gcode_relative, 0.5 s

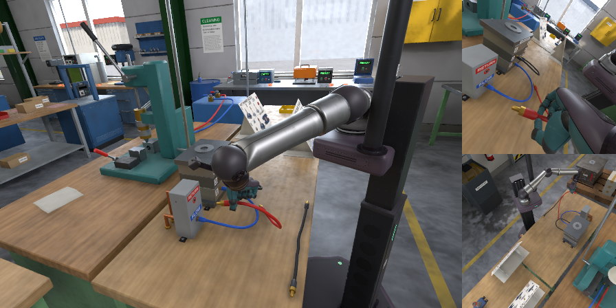R 146 574 230, 10 3 -99, 42 -91 1, 0, tips 17 35 106, 19 54 108, 7 45 63, -10 43 56, -22 42 51. Base. Camera -277 968 664, 67 -61 -42, -69 -72 -6

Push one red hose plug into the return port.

G91 G1 X91.1 Y-23.9 Z-64.3 A3.1 B-5.5 C-3.4 S0.2
